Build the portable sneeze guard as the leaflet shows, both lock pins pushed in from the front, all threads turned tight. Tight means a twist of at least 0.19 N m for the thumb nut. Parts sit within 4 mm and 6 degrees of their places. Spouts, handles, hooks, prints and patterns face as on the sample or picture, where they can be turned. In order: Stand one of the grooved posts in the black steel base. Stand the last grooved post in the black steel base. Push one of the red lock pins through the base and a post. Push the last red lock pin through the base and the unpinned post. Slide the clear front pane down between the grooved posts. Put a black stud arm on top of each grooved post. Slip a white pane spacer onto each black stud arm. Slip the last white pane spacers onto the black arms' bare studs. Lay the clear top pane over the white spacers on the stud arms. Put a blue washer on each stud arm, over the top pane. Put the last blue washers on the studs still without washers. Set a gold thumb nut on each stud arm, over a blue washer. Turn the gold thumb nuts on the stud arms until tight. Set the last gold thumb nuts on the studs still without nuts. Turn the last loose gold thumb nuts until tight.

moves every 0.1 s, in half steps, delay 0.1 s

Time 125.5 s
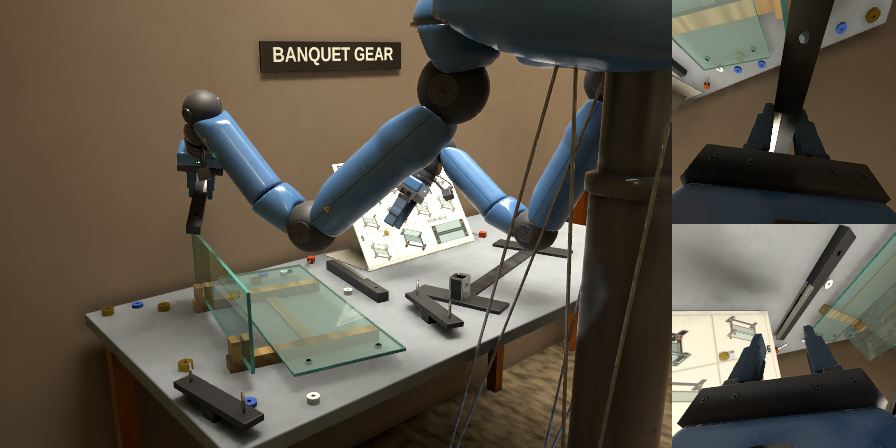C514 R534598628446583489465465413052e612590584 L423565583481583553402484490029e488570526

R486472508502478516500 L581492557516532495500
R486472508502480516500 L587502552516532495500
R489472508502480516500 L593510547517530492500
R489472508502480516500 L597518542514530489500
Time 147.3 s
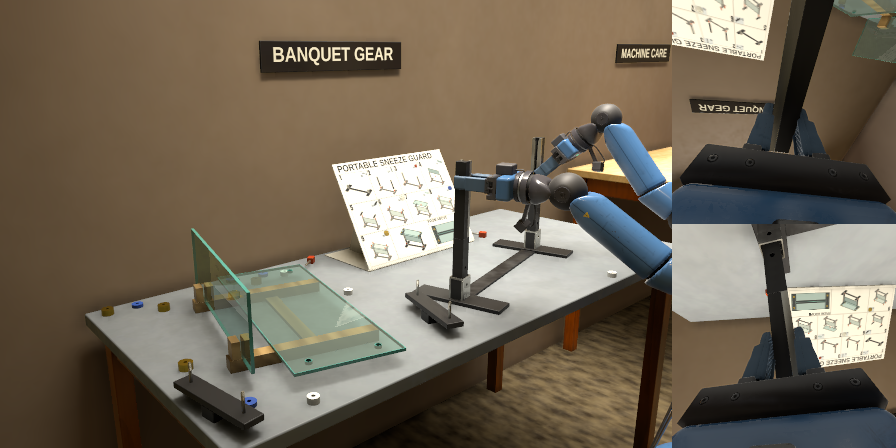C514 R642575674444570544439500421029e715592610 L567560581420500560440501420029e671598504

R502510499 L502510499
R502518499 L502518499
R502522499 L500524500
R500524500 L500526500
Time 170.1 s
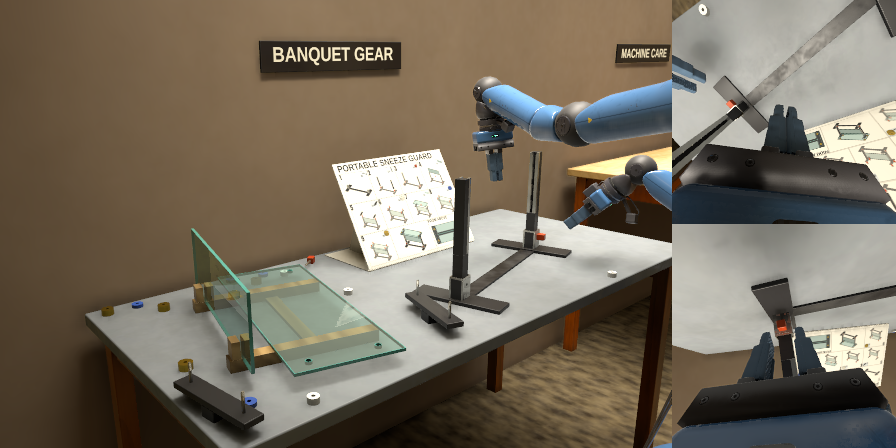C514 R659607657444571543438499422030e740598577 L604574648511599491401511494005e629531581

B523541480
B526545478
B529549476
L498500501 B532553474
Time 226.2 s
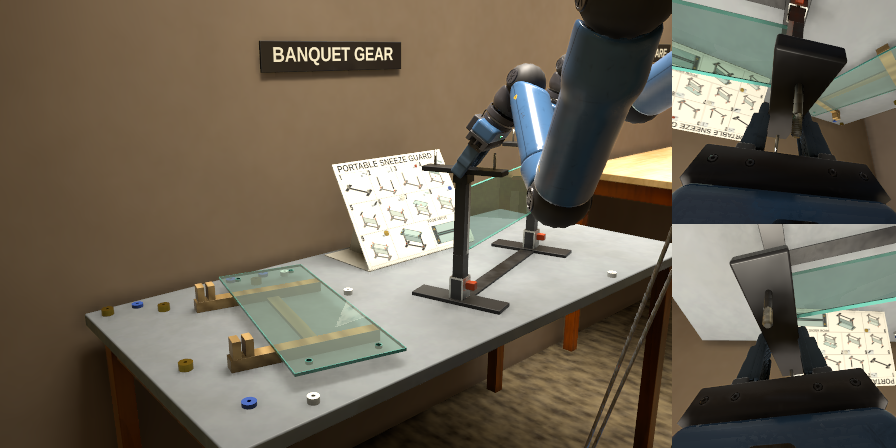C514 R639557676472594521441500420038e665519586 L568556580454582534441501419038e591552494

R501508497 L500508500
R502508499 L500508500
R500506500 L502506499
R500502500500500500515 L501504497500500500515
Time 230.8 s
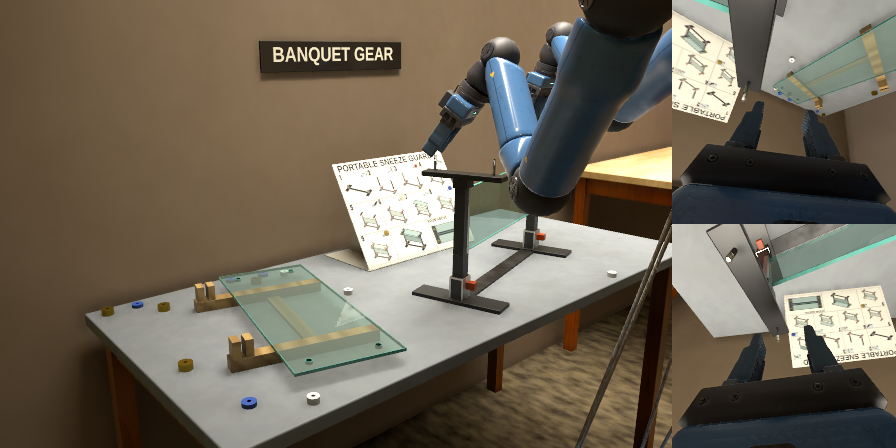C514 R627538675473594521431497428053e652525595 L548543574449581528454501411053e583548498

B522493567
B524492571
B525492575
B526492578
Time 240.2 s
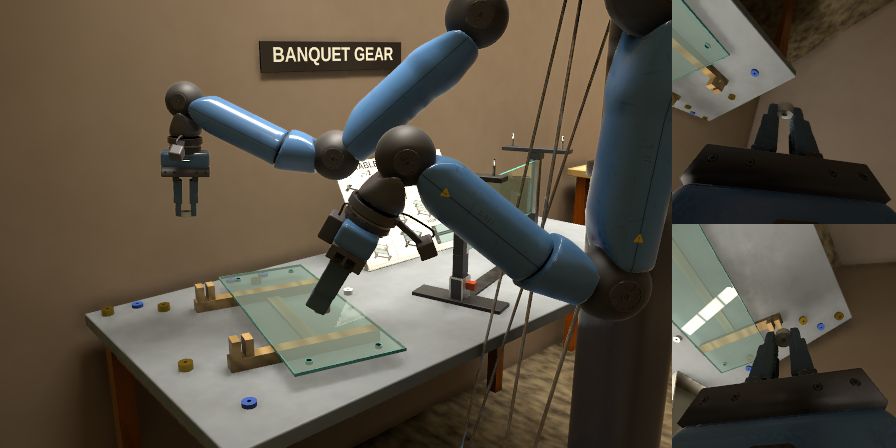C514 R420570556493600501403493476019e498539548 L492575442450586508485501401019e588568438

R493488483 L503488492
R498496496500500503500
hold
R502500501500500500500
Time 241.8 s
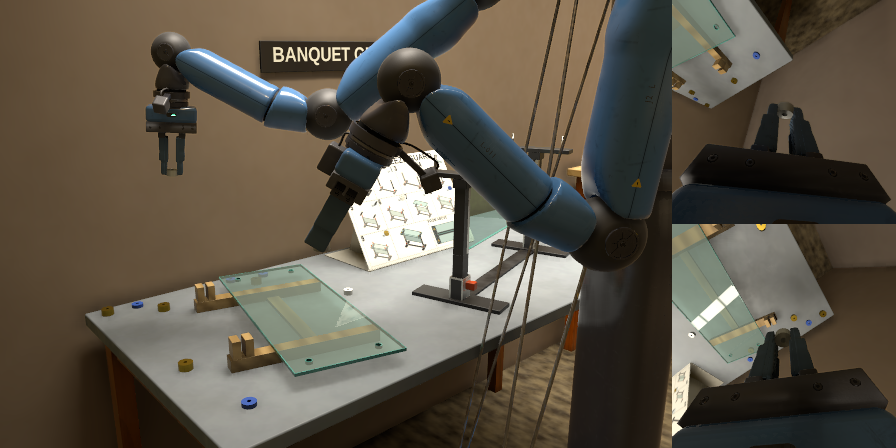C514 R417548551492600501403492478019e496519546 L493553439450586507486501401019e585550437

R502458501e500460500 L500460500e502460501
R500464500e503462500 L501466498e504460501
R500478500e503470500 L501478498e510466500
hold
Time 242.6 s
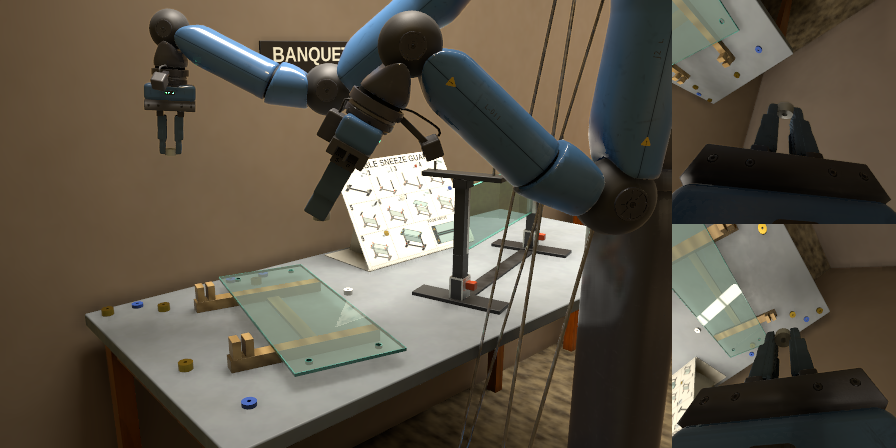C514 R417538551492600501403492478019e496508546 L493543439450587507486501401019e587539437

R501498498 B500500499
B499500495
B498500489
B497501482
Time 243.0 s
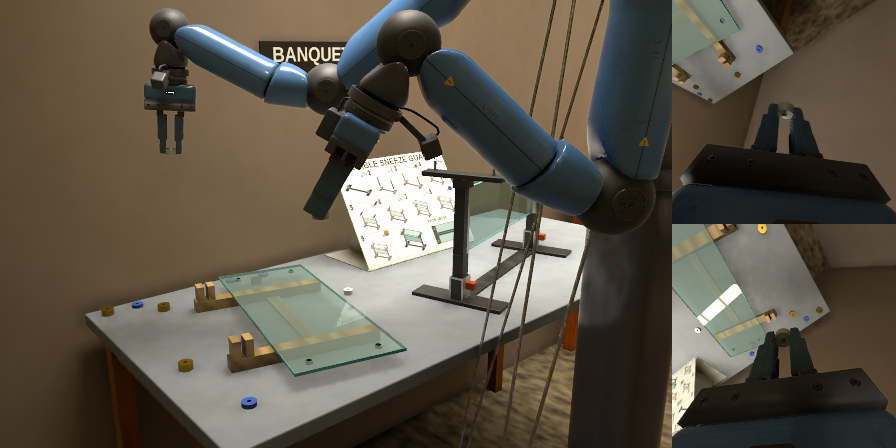C514 R418538552492600501403492478019e497508547 L492543440450587508486501401019e586539438

B497501476
B496501469
B495501463
B493502457
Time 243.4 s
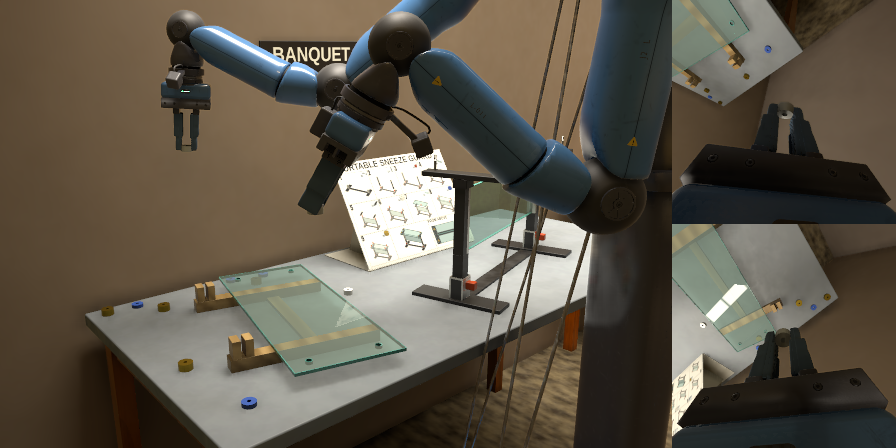C514 R424538565492600501401492485019e502508554 L490543448451586511478501402019e583539439

B493502451
B492502445
B492502440
B491502436
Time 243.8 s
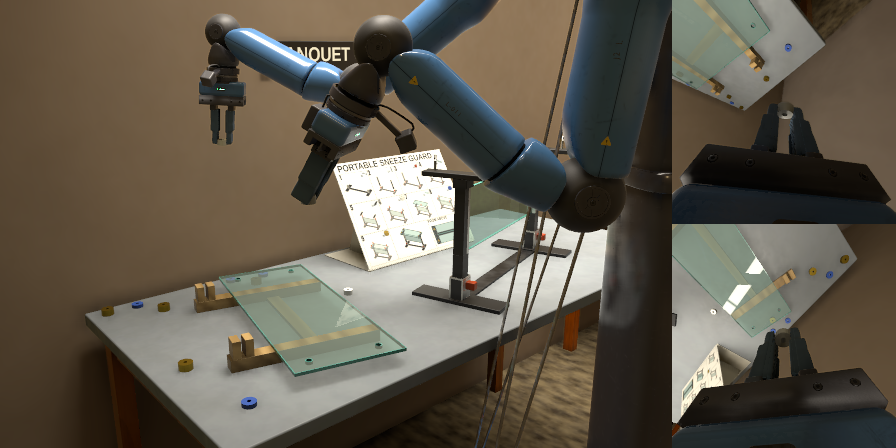C514 R439538590492600503400492500019e515508567 L488543464453587518464501407019e578539442

B491503432
B490503428
B489503425
B489503423
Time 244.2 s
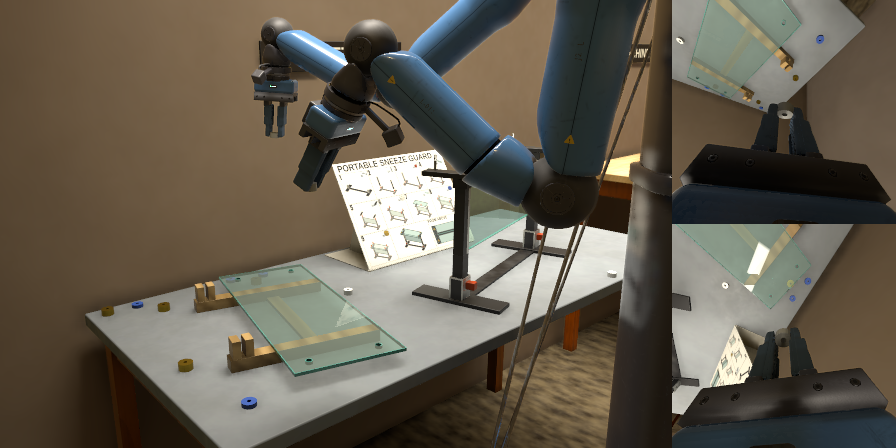C514 R463538618493600504402492518019e537508583 L487543485457587526448500415019e572539447

B489503420
B489503418
B489503418
B488504418
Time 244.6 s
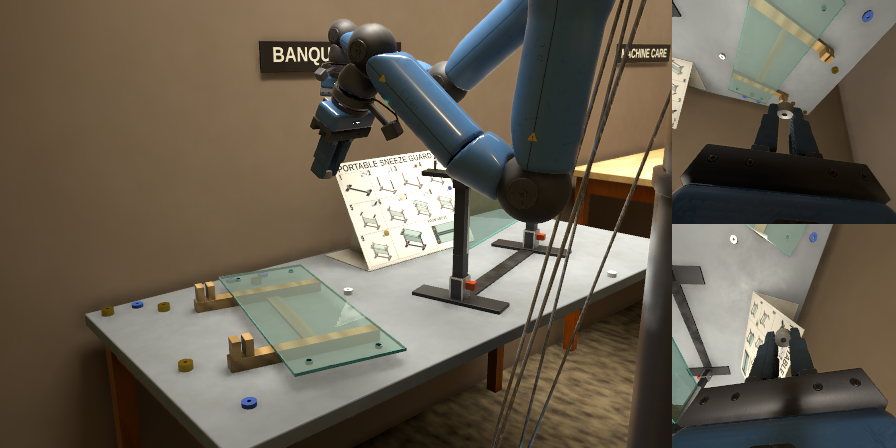C514 R507538650494600506411492544019e565508595 L495542515466587537427501432019e566539455

B488504417
B489503418
B489503419
B489503421
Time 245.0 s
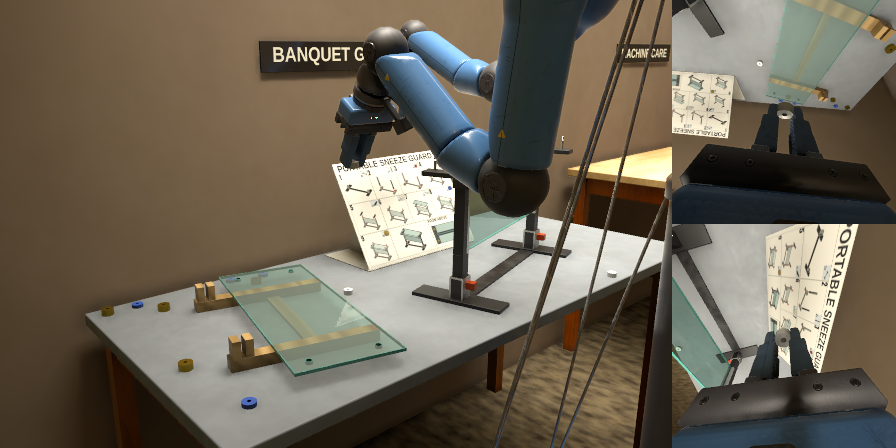C514 R548538666495600507423492563019e597508600 L507543538475587544413501450019e562539464

B489503423
L499500498 B490503427
B490503430
B491503433
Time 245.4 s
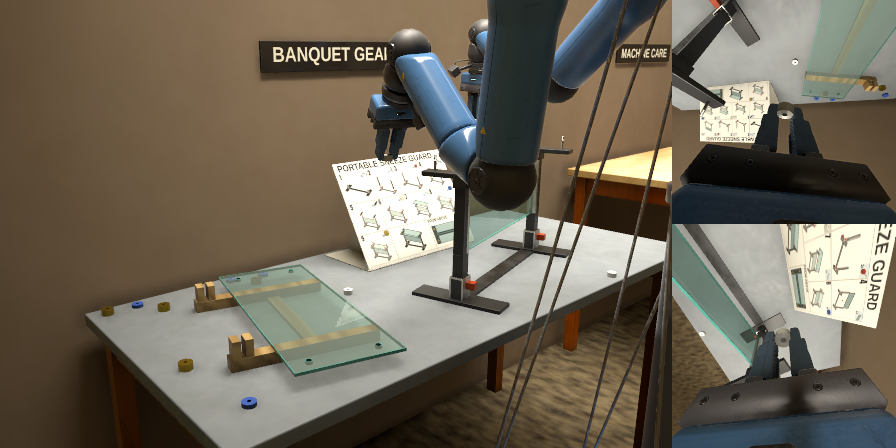C514 R601538673497600508442492581019e627508597 L527543560488587549403500475019e561539473

B491502438
B492502443
B493502448
B494502453
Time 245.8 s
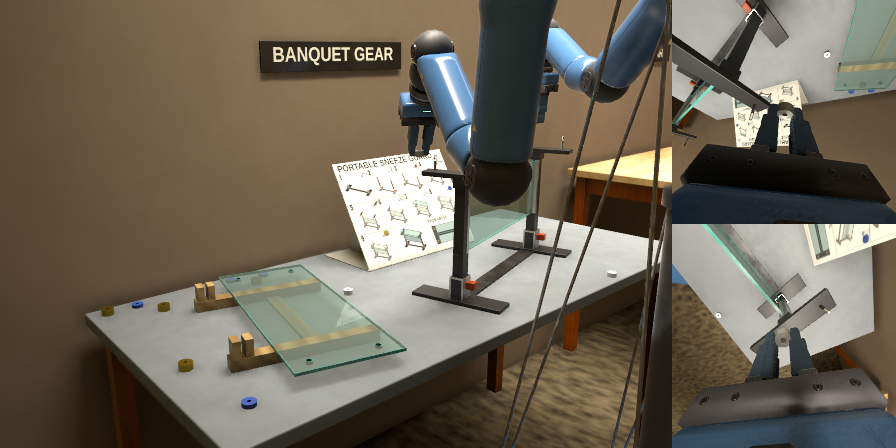C514 R640538668499600508459492591019e650508590 L545543573498587550400500494019e561539481

B494501459
B495501466
B496501472
B497501478
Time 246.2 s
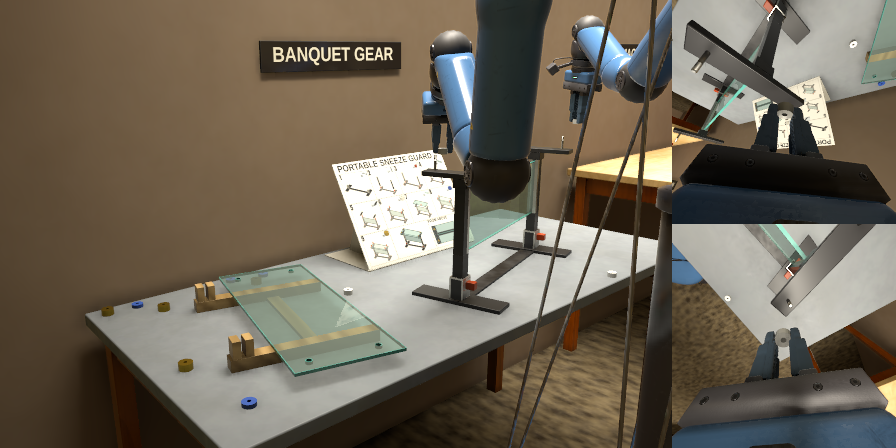C514 R665538662500600508471492595019e665508583 L558543579504587550400500507019e562539486

B498500485
B499500492
hold
hold
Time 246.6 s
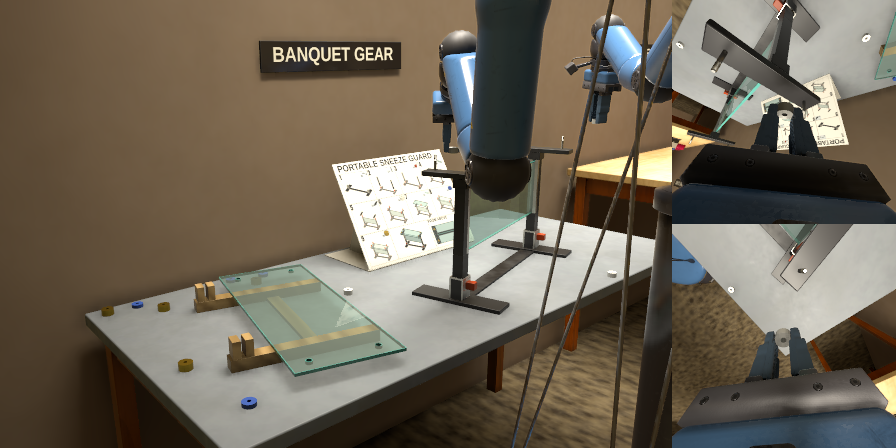C514 R674538658500600508476492597019e670508579 L563543581506586550401500512019e563539487

hold
hold
hold
R490502503 L496498505
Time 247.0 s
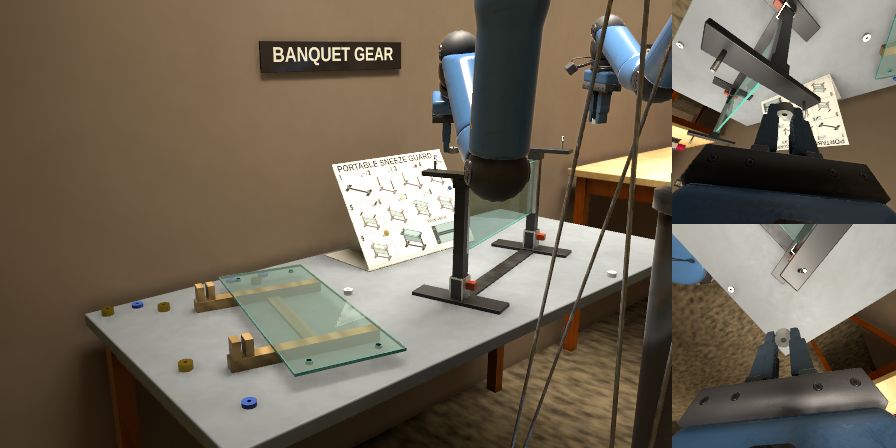C514 R674538659501600508476492597019e670508579 L563543581507587550401501512019e563539488

R476508509497502500500 L490498513
R458514516494504501500 L483498522
R445516521493506500500 L476498529502498501500
R438518524493508500500 L473500533
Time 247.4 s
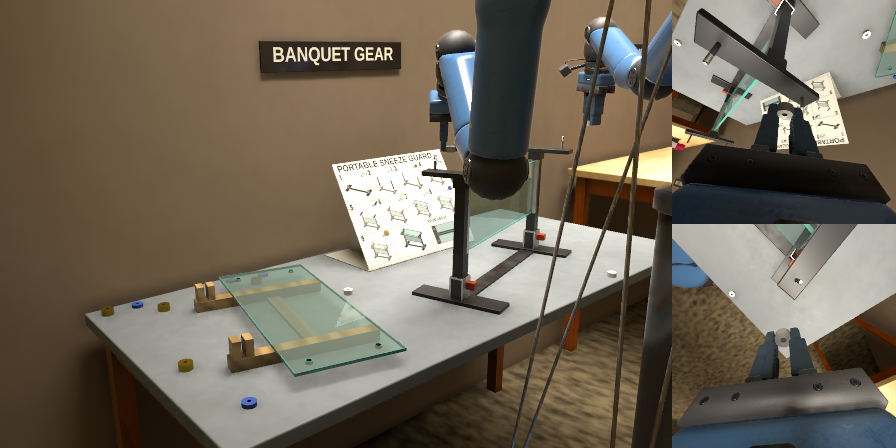C514 R669540660500600506478494597019e667506581 L561542584507586550401501512019e563539490

R440518520493506502500 L475502531
R453516513496504502500 L482502524
R471510506497504500500 L489502514499500502500
R486504502 L495500506
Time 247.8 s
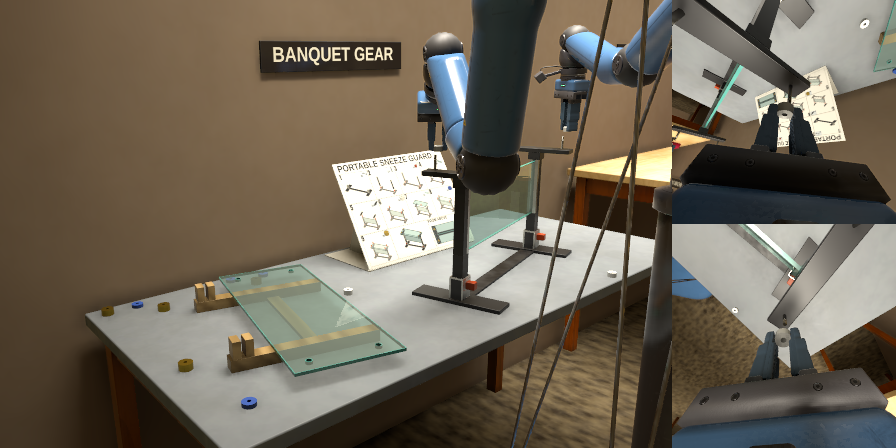C514 R656544665500600501482499598019e662500586 L556543591506586550401500511019e561538496

hold
hold
hold
hold
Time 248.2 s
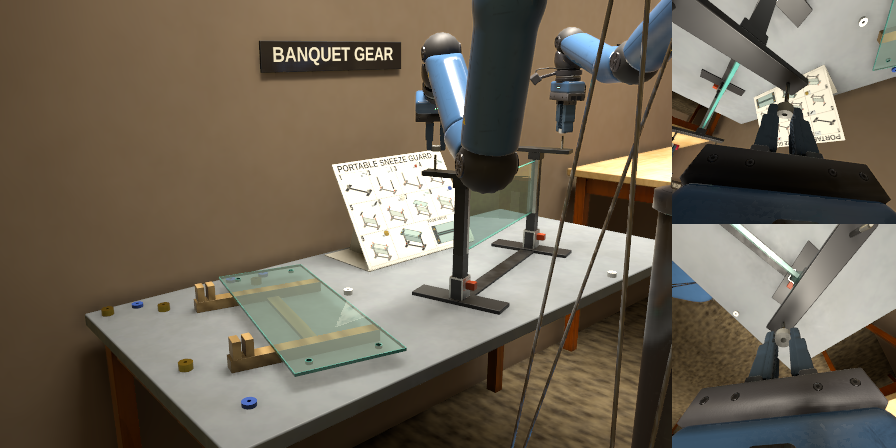C514 R655544665500600500483500599019e661499586 L555543591505587550401499511019e561538497

R501502498 L498504499
R501508498 L498508499500498497500
R500510500 L498508499
R500510500 L501510498500500500500
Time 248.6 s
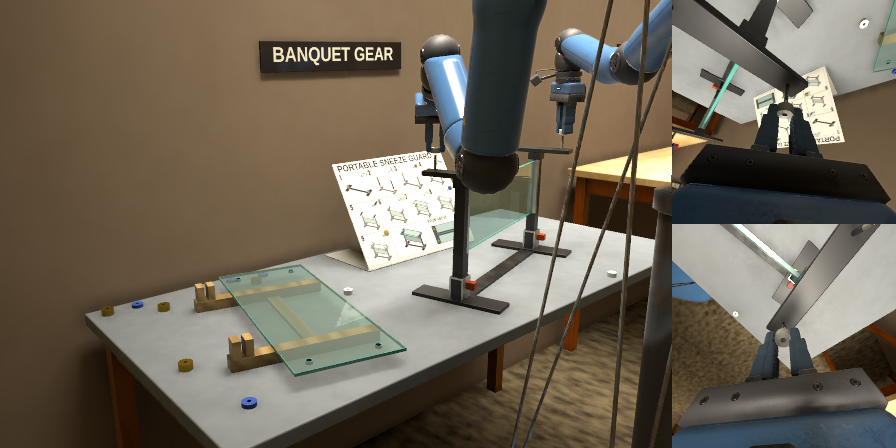C514 R655546665500600500483500599019e661499586 L555544591506587550401501510019e561538497

R500510500 L501510498
R501510498 L500510500
R501510498 L500512500
R500510500 L500512500
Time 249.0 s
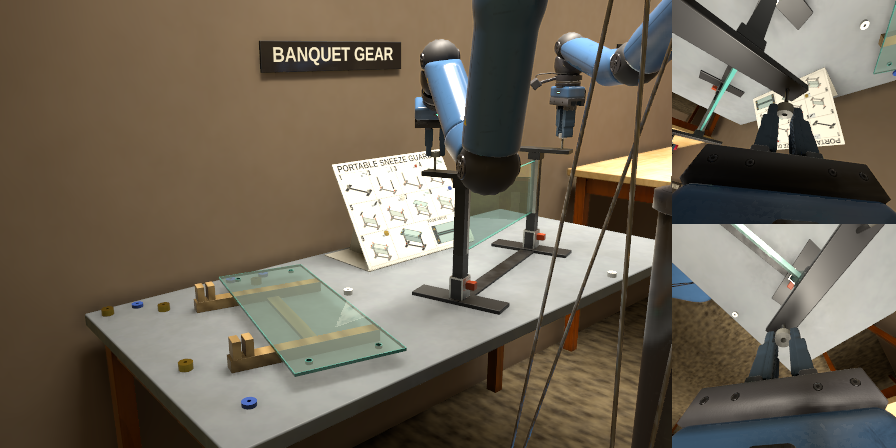C514 R655548665500600500483500599019e661499586 L555546591506587550401500511019e561538495

R500510500 L501510498
R500510500 L501510498
R500510500 L500510500
R500510500 L500510500
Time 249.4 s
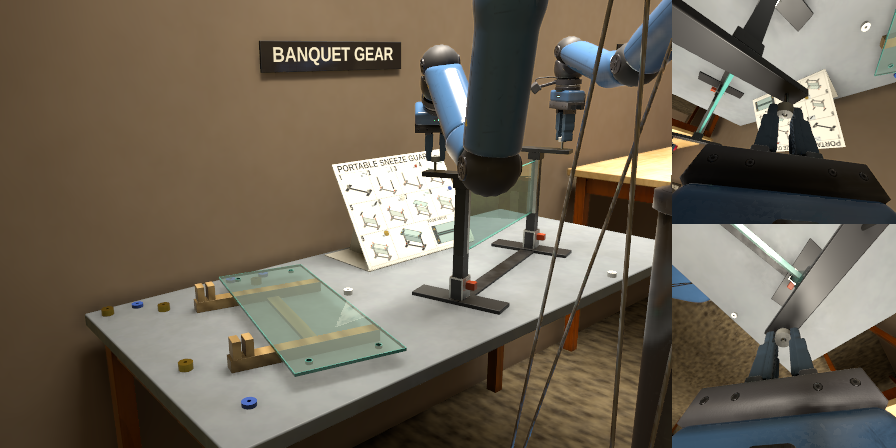C514 R655551665500600500483500599019e661500586 L555549591506587550401500511019e562538494

R498510499 L500510500
R500510497 L500512500
R500510500 L501510498
R500510500 L501510498
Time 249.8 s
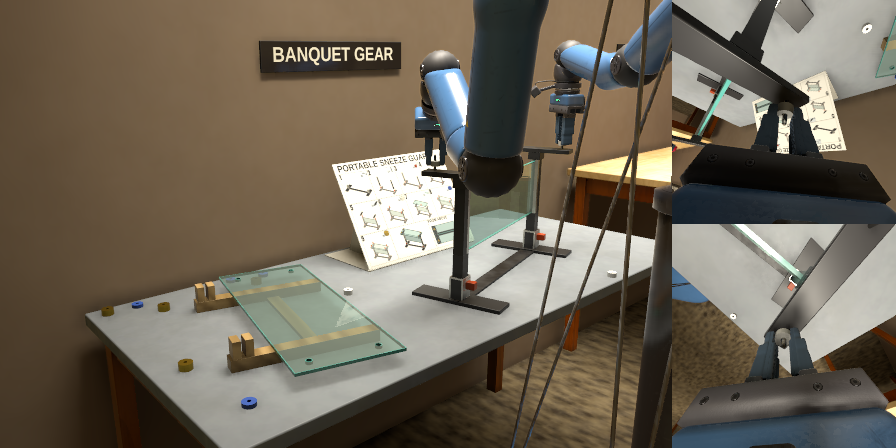C514 R655553665500600500483500599019e661500585 L555552591506587550401500511019e562538493

R500510500500500500517 L500510500500500500517
R500508500 L498508499
R500504500 L498506499
hold
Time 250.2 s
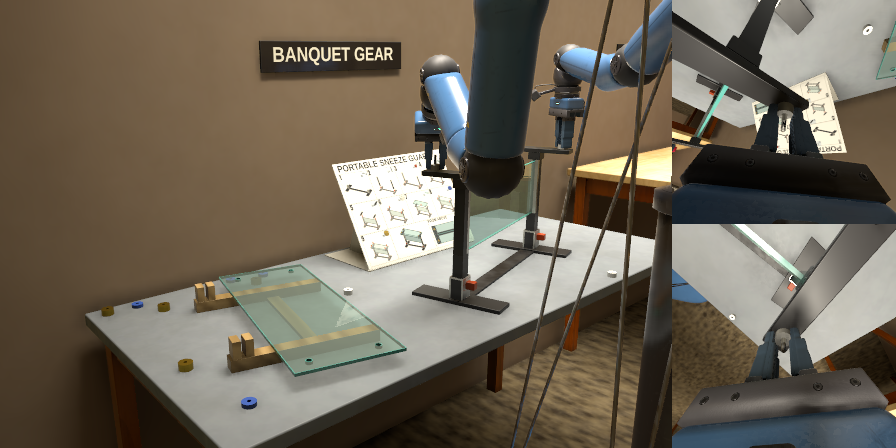C514 R655555665500600500483500599026e661500585 L555554591506587550401500511020e562539492

hold
hold
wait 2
R500486500 L501486496
R501470498502500501504 L499470494500500500504
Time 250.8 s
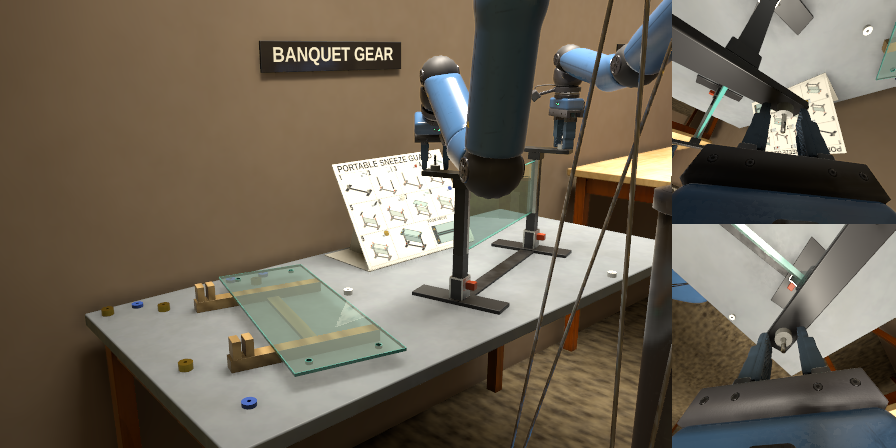C514 R655555665500600500483500599036e661500585 L555554591506587550401500511036e562539491

R503452492503498500500 L494450495504496501500
R503444482505496496500 L486438499510490500500
R505454466509490492500 L470446510516482499500
R511478448508488489500 L453468523518476499500
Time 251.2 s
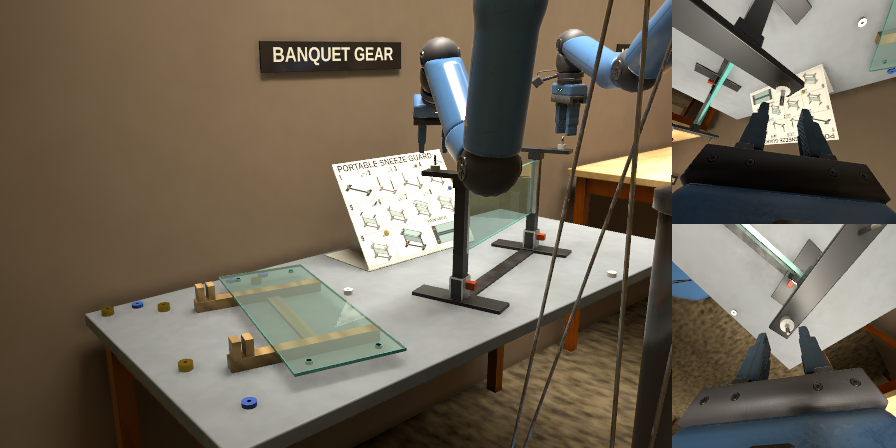C514 R655545663502600504481497598040e661503584 L553542591503584554400500505040e561538494

R514514438508486486500 L440502528516472499500
R516544435506486485500 L435534527511470498500
R518568439505486484500 L437560525506472499500
R519578447504488485500 L438576524501474498500
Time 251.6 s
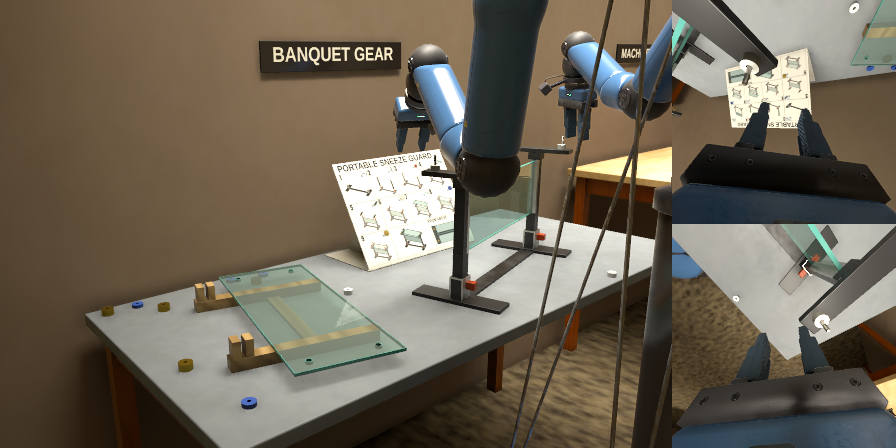C514 R658547651510599510471494596040e660517571 L541543596493578562401501487040e561538493

R519584451504488485500 L440584518500474497500
R518586456504488485500 L442584514500476500500
R517586458504488488500 L439584512500476500500
R515584459504488488500 L438584509500476500500
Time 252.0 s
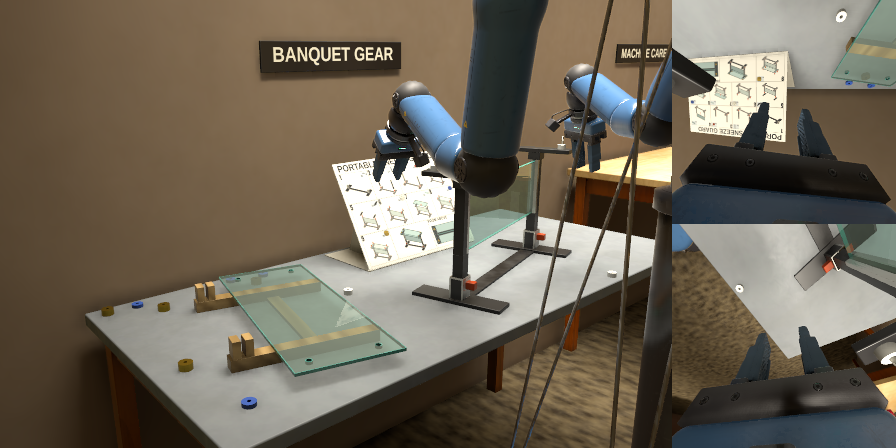C514 R662568639521597515460495592040e661528555 L526563601481578559406503466040e560538492

R515586459505488486500 L442588504500478500500
R515586459505488486500 L447590501500480500500
R515586459504488488500 L454594495496482499500
R515584459504488488500 L461596489492484497500
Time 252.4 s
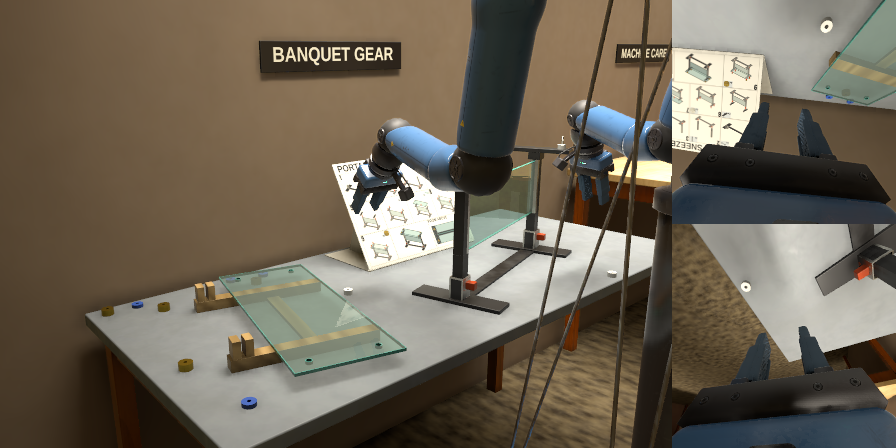C514 R666587630529594520452496587040e662534541 L514582602472579555413503451040e558538494

R517584458505488486500 L470598483491486496500
R517584458505488486500 L476598475490488497500
R515582459506488489500 L481596469488488496500
R514578461506488489500 L487590468489490494500
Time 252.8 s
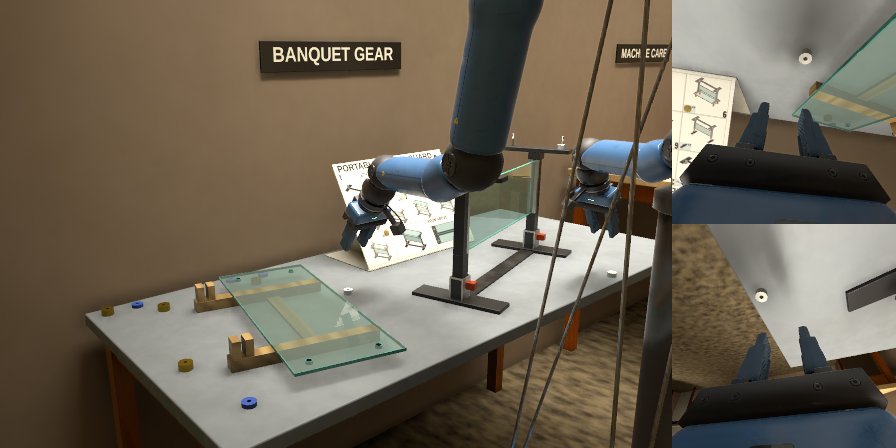C514 R669604622535590526444498583040e663537529 L508602599469583547418502443040e556537499

R511560468504490491500 L491570471491492496500
R507538478502492494500 L495544479494496498500
R503518490 L498520489496498499500
hold
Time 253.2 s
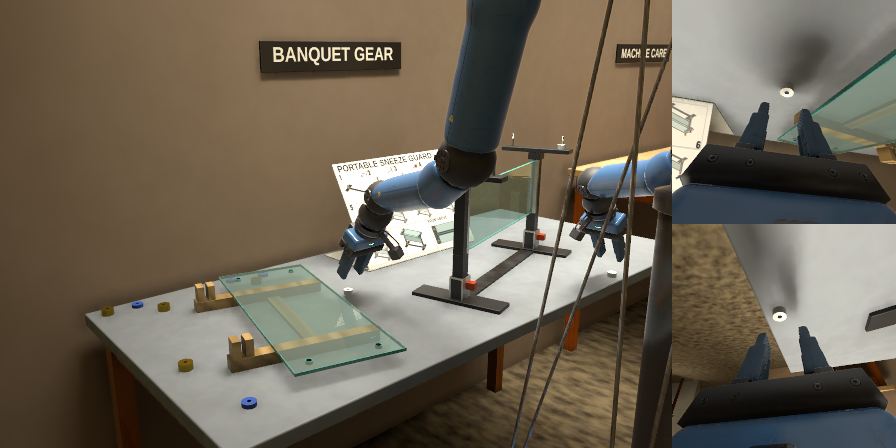C514 R672618614539587531438500578040e664538523 L506618593469587540421500438040e554536502

R502500501 L500500500500500500500
hold
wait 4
L499498502
hold
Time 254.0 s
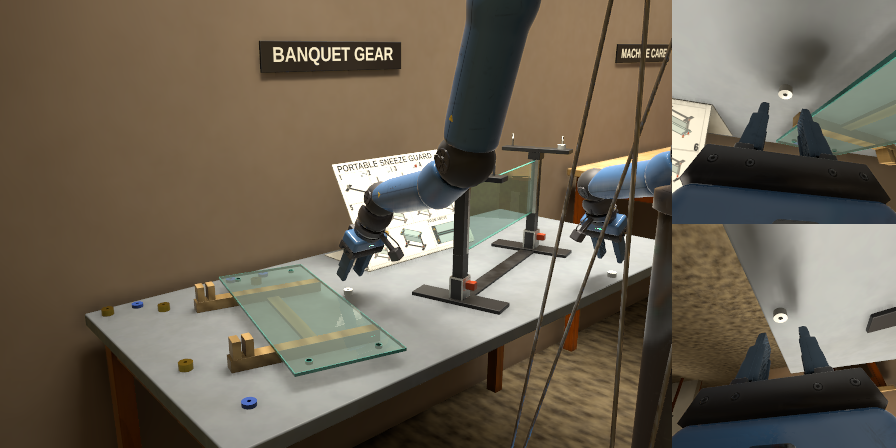C514 R672618615539587531438500578040e664538523 L505618593469587539421500438040e554536502

hold
hold
R503510500 L498512503
R506522502 L496524505
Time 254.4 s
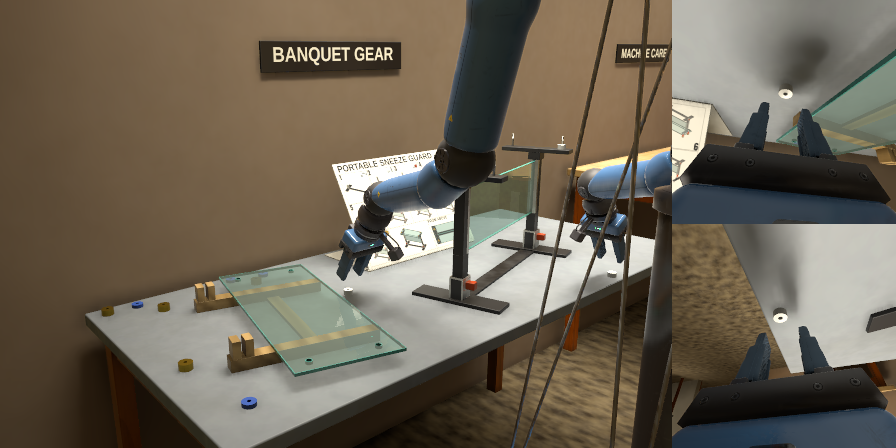C514 R672618615539587531438500578040e664538523 L505618593469587539421500438040e553536502

R506532505 L495532506
R508536506 L494538508
R508534503 L493534510
R506526502500500500460 L495526506500500500460
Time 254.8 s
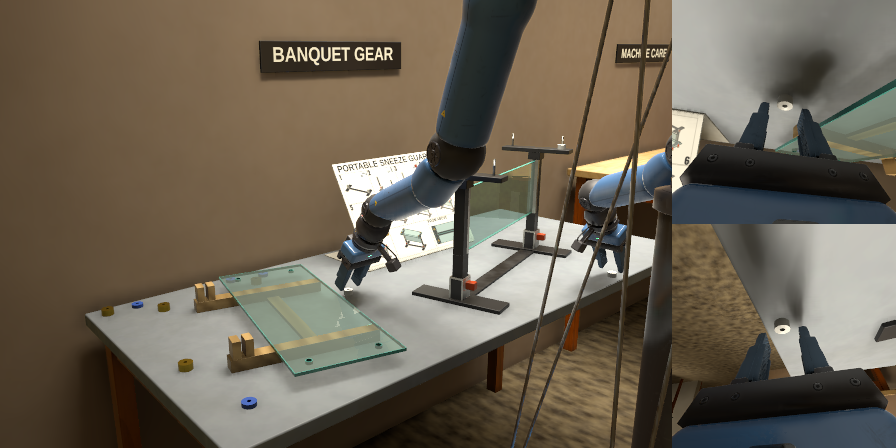C514 R674626615539587531438500578040e664538527 L504626595469587539421500438040e551534508

R504516501 L499516502
L500506500
R500500500
hold
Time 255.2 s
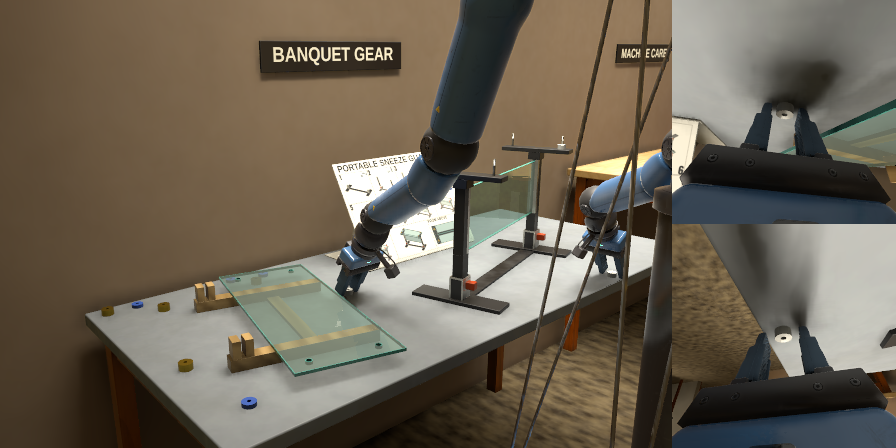C514 R674629616539587531438500578040e663537530 L503629595469587539421500438033e549532512

L500500500
hold
hold
hold
R500486500 L500490500
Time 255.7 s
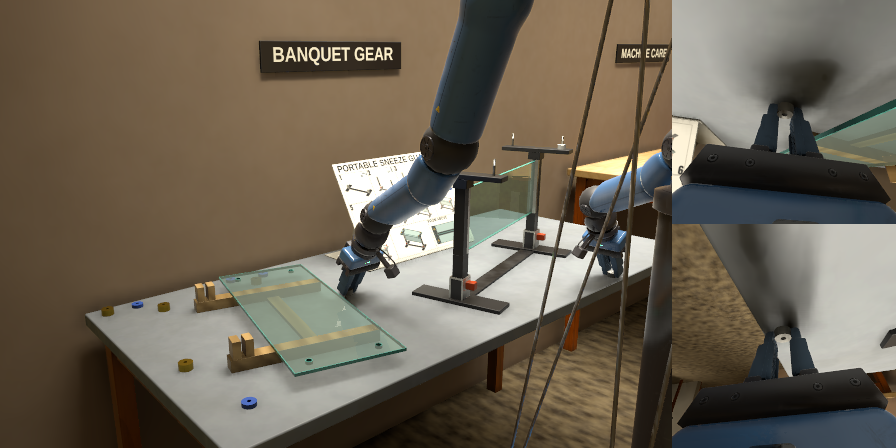C514 R674629616539587531438500578020e663537530 L503629595469587539421500438019e549532513

R500472500 L500476500
R496454505 L504454501
R492438511500496500500 L510434503500502500500
R479430525500492500500 L520418510500506500500
